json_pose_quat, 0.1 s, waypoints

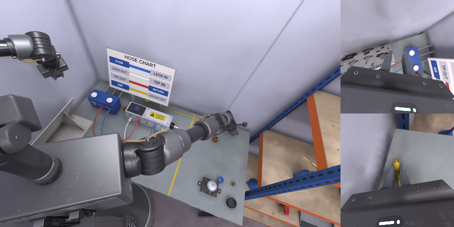R 299 -922 21, 0 -58 -82, -99 9 -6, 15. L 615 137 399, 36 22 -91, 48 -88 -2, 27. Base. Camera -106 -240 1063, 51 -19 -84, -22 -97 9
{"right": {"position": [0.299, -0.922, 0.021], "rotation": [0.203, 0.636, -0.710, 0.224], "gripper": 0.015}, "left": {"position": [0.615, 0.137, 0.399], "rotation": [0.064, -0.947, -0.240, -0.205], "gripper": 0.027}, "base": [0.000, 0.000, 0.000]}

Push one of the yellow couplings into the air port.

{"right": {"position": [0.295, -0.921, 0.112], "rotation": [0.216, 0.680, -0.656, 0.245], "gripper": 0.000}, "left": {"position": [0.615, 0.137, 0.400]}, "base": [-0.001, 0.000, -0.001]}
